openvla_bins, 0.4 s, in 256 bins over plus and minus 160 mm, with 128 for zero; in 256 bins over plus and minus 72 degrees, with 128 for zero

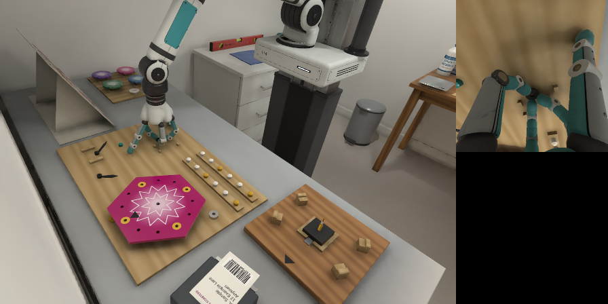R -239 -40 954, -8 79 60, 88 34 -33, 17, tips 0 -17 132, 102 -33 139, 10 13 132, -10 13 132, -103 -33 138. Base. Camera 1378, 8 -79 -60

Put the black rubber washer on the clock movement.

129 117 120 128 128 128 4 128 128 128 127 128 128 128 128 128 128 128 128 128 128 128 128 128 128
